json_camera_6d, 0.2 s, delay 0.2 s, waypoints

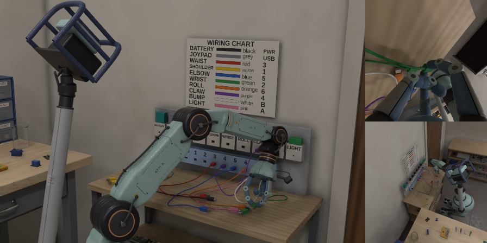R 252 285 1517, -30 92 -23, -46 -36 -81, 20, tips 0 28 100, 13 2 142, -13 2 142. Base. Camera 652, 1 -98 -22
{"arm": {"position": [0.252, 0.285, 1.517], "rotation": [0.833, 0.135, -0.537, -0.465, -0.356, -0.811], "gripper": 0.020, "thumb": [0.000, 0.028, 0.100], "index": [0.013, 0.002, 0.142], "middle": [-0.013, 0.002, 0.142]}, "base": [0.000, 0.000, 0.000]}

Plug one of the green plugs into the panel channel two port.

{"arm": {"position": [0.252, 0.256, 1.515], "rotation": [0.920, 0.101, -0.379, -0.327, -0.338, -0.883], "gripper": 0.005, "thumb": [0.000, 0.028, 0.100], "index": [-0.004, 0.001, 0.132], "middle": [0.005, 0.001, 0.133]}, "base": [0.000, 0.001, 0.000]}
